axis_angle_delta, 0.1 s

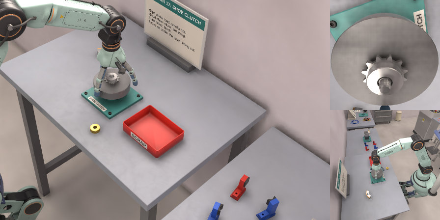R 485 63 82, -1 1 -100, -86 50 1, 142, tips 0 -82 146, 71 41 147, -71 41 147. Base. Camera 37 -1048 1155, 37 60 -71, 88 -46 6

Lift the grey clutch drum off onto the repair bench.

position: 0.0 0.0 -0.6; rotation: 0.25 -0.96 0.10 0.1; thumb: 0.0 0.0 0.0; index: -0.1 0.0 0.0; middle: 0.0 0.0 0.0
base: 0.0 0.0 0.0
